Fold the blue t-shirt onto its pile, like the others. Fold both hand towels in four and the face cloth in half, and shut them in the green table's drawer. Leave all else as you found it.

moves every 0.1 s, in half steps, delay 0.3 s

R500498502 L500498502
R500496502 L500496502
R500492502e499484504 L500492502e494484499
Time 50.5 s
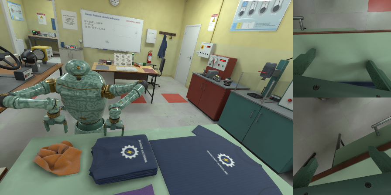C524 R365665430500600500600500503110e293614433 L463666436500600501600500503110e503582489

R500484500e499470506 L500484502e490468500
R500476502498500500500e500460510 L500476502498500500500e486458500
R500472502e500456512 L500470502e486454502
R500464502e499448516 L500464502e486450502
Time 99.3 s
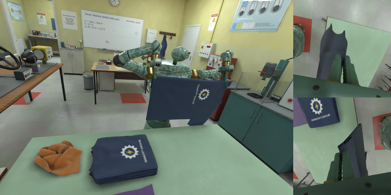C524 R523562476510594467475534590004e454542502 L675561519509594467526466410006e704550586

R500564500506500503500 L500564500506500501500
R500570498506500501500 L502570500506500501500
R498570498506500501500 L502570498506500501500
R499568496506500501500 L500568498506500501500
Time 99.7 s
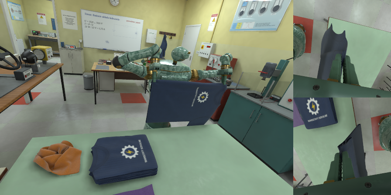C524 R523570476509595469474532591004e453545502 L675569519509595469526468409006e705553587

R501568494506500503500 L501568496506500503500
R501568494506500503500 L503566494504500503500
R501566492504500501500 L503566492504500501500
R503564484504500501500e498516498 L504566487504500501500
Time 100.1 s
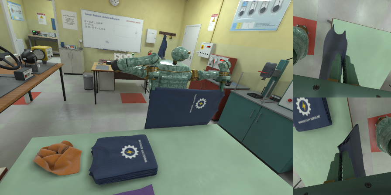C524 R523585475508596473474528592004e451552501 L675584518508596474526472407006e706559589

R504564476 L508566479
R509564471502500500500 L511564471502500500500
R510564465502500500500 L512562468504500501500
R509562461502500500500 L512560464e503498470
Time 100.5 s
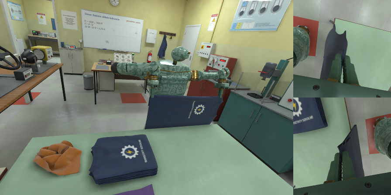C524 R524599473507597477473524593004e450557500 L676598516506597476526476407006e706563590

R511558457502500500500 L511558459502500498500e504494466
R511554457502500502500 L513554458
R512550455 L513552458
R512548453 L514548456
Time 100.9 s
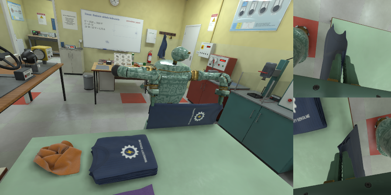C524 R526613465507598479473522594004e452560497 L678612508505598479526478406006e707564586

R512546451496502499500 L514546452
R513544447 L517544446496500499500
R516542442496500497500e524508476 L518542444
R516540440 L518540442496500497500
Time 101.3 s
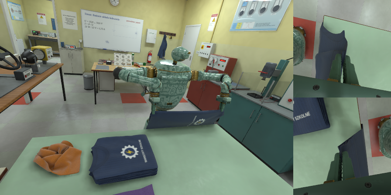C524 R528624456506598480473521594004e457563491 L680623499506598480526479406006e707564577

R517536438494500499500 L519538438496500497500
R517534436 L519534436494500499500
R517530434496500499500 L519530436e487506447
R519526436494500499500 L519526438494500497500
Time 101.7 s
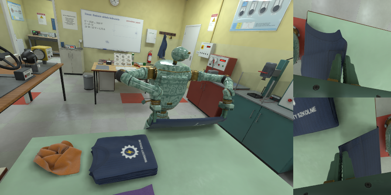C524 R532633444507597478473523594004e463566486 L684632487506597478526477406006e706566568

R517522436 L519522436
R517518434492500499500 L519522436494500497500
R518518432492500499500 L519520434492500497500
R520518432492500499500 L520518432492500497500
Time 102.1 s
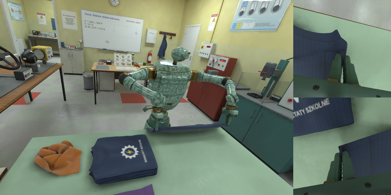C524 R536640431507597476473525593004e470569480 L688639474507597475526475407006e703568557

R520516432492500497500 L522516433492498497500
R520512430492500497500e548510480 L522512431492498499500
R518510432492500499500 L520510432492500497500
R514506442 L516508444494500497500
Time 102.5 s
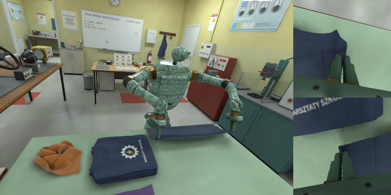C524 R540644417508596472473529592004e479573475 L691643460508596472526471408006e699571546

R511504457494502499500 L513504460
R506498477 L508498477496500497500
hold
R498496500 L500496500498500500500
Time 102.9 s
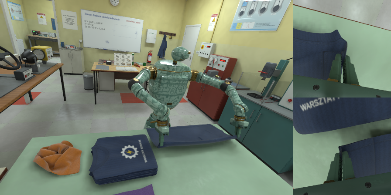C524 R543647404509595469474532591004e488576471 L695646447509595469526467409006e692575536

hold
hold
hold
hold
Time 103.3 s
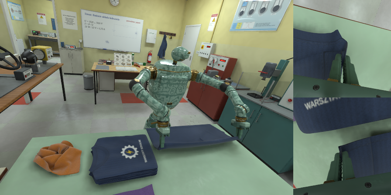C524 R544647403509594467475534591004e491576471 L696646446509594467526466409006e691576534

hold
R498498498
hold
R500498500
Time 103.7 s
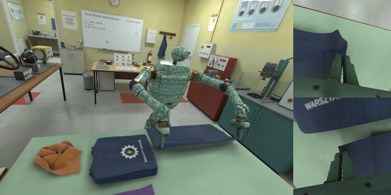C524 R544647403509594467475534591004e491576471 L696646445509594467526466410006e691576534

hold
R500498502
hold
hold
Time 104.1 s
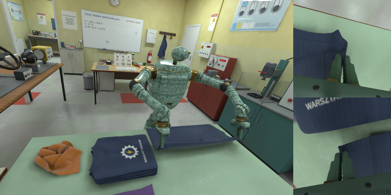C524 R544647402509594467475534591004e491576471 L696646445509594467526466410006e691576534

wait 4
B501500500
B504500500
B507500500
L502500500 B509500500
B511500500
B513500500
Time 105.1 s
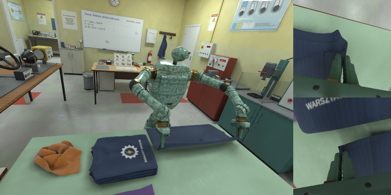C524 R544647402509594467475534590004e491576470 L696646445509594467526466410006e691576533

B515500500
L500500500 B517500500
B519500500
B520500500
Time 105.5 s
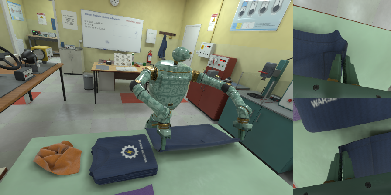C524 R545647397509594467475534591004e492576466 L697646441509594467526466410006e692576529

B521500501
B522500501
B523500500
B523500500
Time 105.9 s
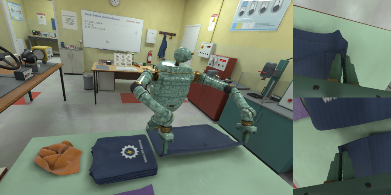C524 R547647390509594467475534591004e494576458 L700646433509594467526466410006e695576521

B523500500
B522500500
B521500500
B520500500
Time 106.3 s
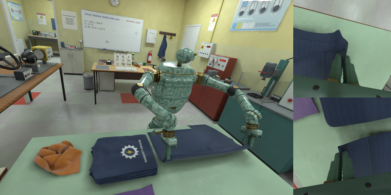C524 R550647381509594467474534591004e497576449 L702646424509594467526466410006e697576512

B519500500
B518500500
B516500500
B514500500
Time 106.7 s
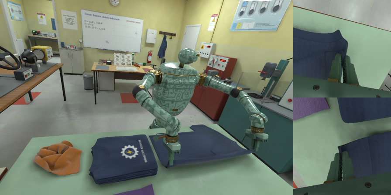C524 R553647372509594467474534590004e500576441 L705646416509594467526466410006e700576504

B512500500
B509500500
B507500500
B504500500
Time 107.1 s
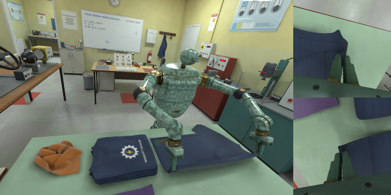C524 R555647366509594467474534591004e502576434 L707646409509594467526466410006e702576497

hold
hold
hold
hold
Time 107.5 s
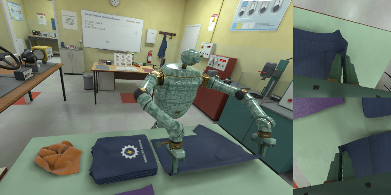C524 R556647363509594467474534591004e503576431 L708646406509594467526466410006e703576494

hold
hold
R501506496 L501506496
R502514490498500500500 L502514490498500500500
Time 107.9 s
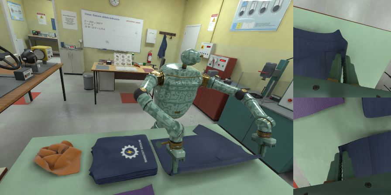C524 R556647363509594467474534590004e503576431 L708646406509594467526466410006e703576494

R503526484496500499500 L503526482
R504530478 L504532478496500497500
R504534476496500499500 L506534477494500497500
R504536478494500499500 L506536479
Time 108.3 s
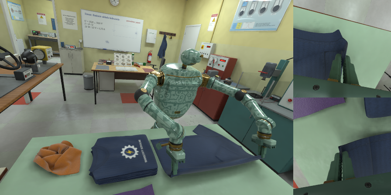C524 R556649361509594467474535590004e504577431 L708648405509594467526466410006e702577493

R503538480492500499500 L505536481494500497500
R505536481492500497500 L505536481494500497500
R503528484 L505530485494500497500
R502520488496500499500 L502522490
